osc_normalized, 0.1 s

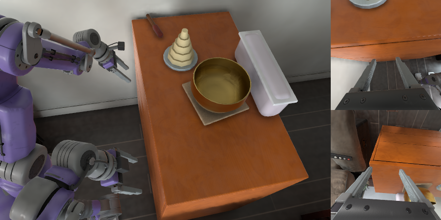R 239 87 343, 47 -1 -88, 0 100 0, 80. L 260 550 223, 50 0 -87, 0 -100 0, 58. Camera 250 -98 1041, 15 47 -87, 98 -19 6

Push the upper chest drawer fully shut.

[0.000, 0.000, 0.000, 0.000, 0.000, 0.000, -1.00, -0.059, -0.002, 0.094, 0.000, 0.000, 0.000, -0.99]
